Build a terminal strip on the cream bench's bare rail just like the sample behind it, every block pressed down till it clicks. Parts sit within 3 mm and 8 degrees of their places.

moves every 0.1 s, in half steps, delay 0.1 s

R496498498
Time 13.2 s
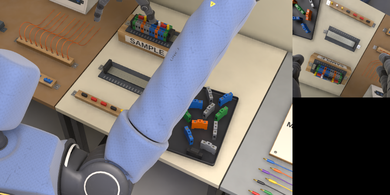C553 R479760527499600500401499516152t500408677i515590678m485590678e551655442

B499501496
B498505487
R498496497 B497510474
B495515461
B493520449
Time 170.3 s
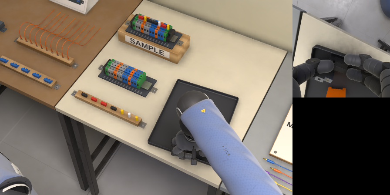C553 R535830436510598519401507514021t500475658i515514660m485521660e563716323

Ri500495500
Rt500502500i500500499
Rt500506499i500498499m500497499
Rt500509497i500496498m500494498
Rt500509496i500494497m500492497
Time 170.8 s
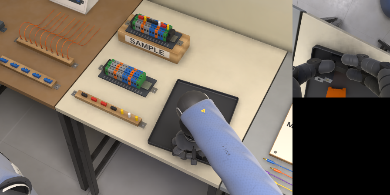C553 R535830436510598519401507514017t500476658i515510659m485521660e563716323

R496494500
R496488500t500509496i500496498m500490496
R498480501m500489496
R498474501t500509496i500498500
R495468508500496500500m500488495e494482499
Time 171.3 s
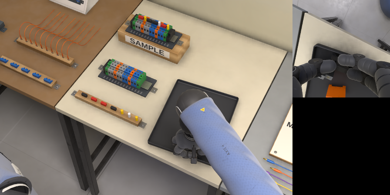C553 R535828436510598519401507514011t500479659i515503656m485522661e562716323

R489464516499492498500
R481474536497482499500
R473488551496472500500
R469496563496466500500
R468498566496464500500
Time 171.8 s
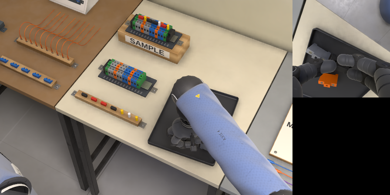C553 R531822445507598518400507499010t500479659i515502657m485522661e562711330

R467498567496462500500e499490572
R467496567498462501500e496488567
R464496566498462501500
R467496567498462501500
R467498567498462501500
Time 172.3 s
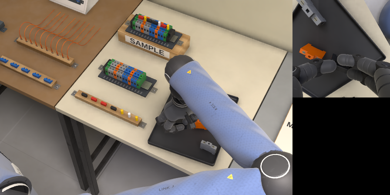C553 R524822460501599517405506469010t500479659i515502657m485522661e561707349

R467496567499462503500
R465496568501462502500e489496564
R467496567501462502500e486494566
R465496568501462502500e486498566
R467498567501462502500e485502562
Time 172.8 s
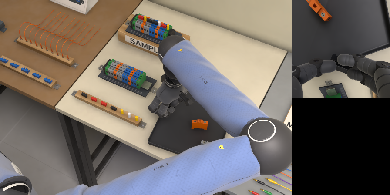C553 R514822479494599514424504435010t500479659i515502657m485522661e558706369

R467498567503462501500e483504563
R466498565504464502500e481502562
R466496565504464502500
R467498567504462502500
R467498567504462502500
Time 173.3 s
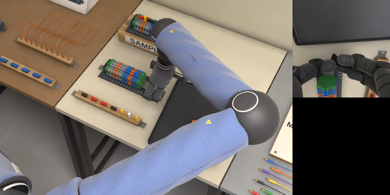C553 R506822497487598512450505413010t500479659i515502657m485522661e552705386

R468498566504464502500
R470498560505466504500
R473502551505472504500
R481508536504480502500
R489512519503490501500t500509496i500499500m500487494e491506523
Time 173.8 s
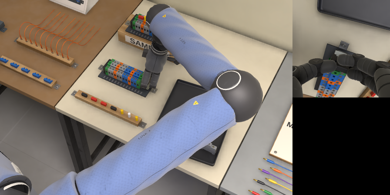C553 R499823512481598511478506403010t500479659i515502657m485522661e546705401

R494508506502496499500e497504509
hold
hold
hold
R491502504
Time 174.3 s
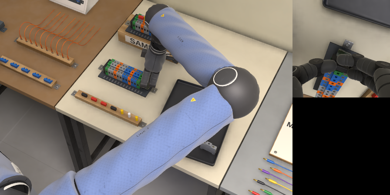C553 R498825514481598511481507402010t500479660i515501657m485522661e545706404

R485506507499498498500
R487508506
R492508503
R497510499
R497512499
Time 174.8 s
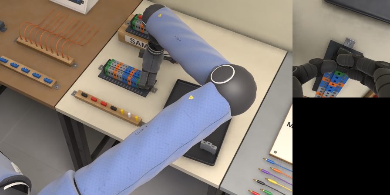C553 R496827515482598510482507402010t500479660i515501657m485522661e544707406

R497512502
R496514500
R496518500
R496520500
R496520500t500509496m500487496
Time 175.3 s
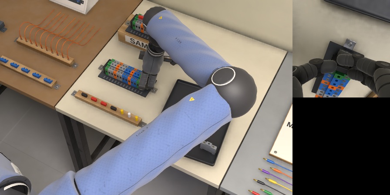C553 R496829515481598511481507402010t500480658i515501657m485523661e544708406

R496516500
R496508500
R494498499
R494490499
R496486500
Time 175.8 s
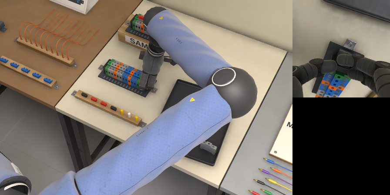C553 R496829515481598511481507402009t500481658i515501657m485524661e545709406

R496486500
hold
Rt500510494i500498500m500485494
hold
Rt500508496i500499500m500489496
Rt500503498i500501500m500496498
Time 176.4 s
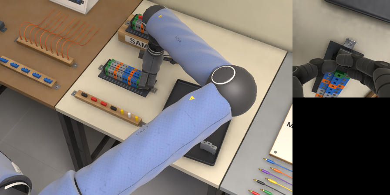C553 R496828515482598510482507402008t500480660i515500657m485523663e544708407

Rt500499500i500502500m500501500
Rt500498499i500504500m500503499
Rt500496499i500505500m500504499
Rt500495499i500505500m500505499
Rt500491500i500520502m500508499
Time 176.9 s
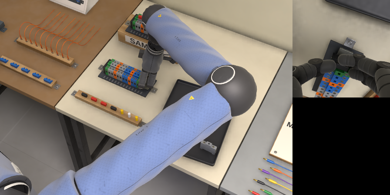C553 R496827515482598510482507402013t500478659i515503657m485525663e544707406

Rt500495500i500520503m500503499
R497498499t500498501i500516503m500499499
Rt500500501m500496499
Rt500501500i500503501m500496499
Rt500500499
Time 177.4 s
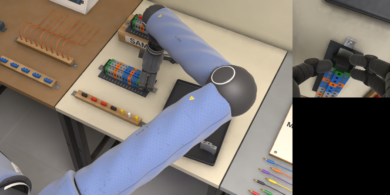C553 R496827515482598510482507402032t500472659i515525660m485528661e544707406

R497496499t500500499i500501500
R497488499
R493478497
R479478490499504498500
R463482479497510495500e492484505
R440492465493514493500e485482514
